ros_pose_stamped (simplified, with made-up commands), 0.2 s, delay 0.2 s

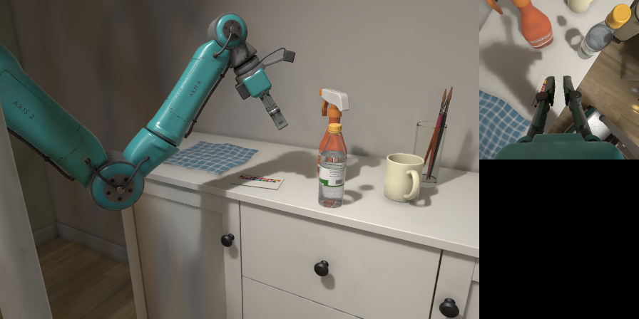R 896 -254 178, 36 -35 -86, -70 -72 0, 14. Camera 199 -764 388, 69 64 -33, 67 -74 -3
pose: {position: {x: 0.8958, y: -0.2535, z: 0.1775}, orientation: {x: 0.894, y: -0.364, z: 0.242, w: 0.098}}
gripper: {position: 0.0144}

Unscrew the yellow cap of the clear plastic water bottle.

pose: {position: {x: 0.8692, y: -0.3298, z: 0.2114}, orientation: {x: 0.822, y: -0.484, z: 0.257, w: 0.154}}
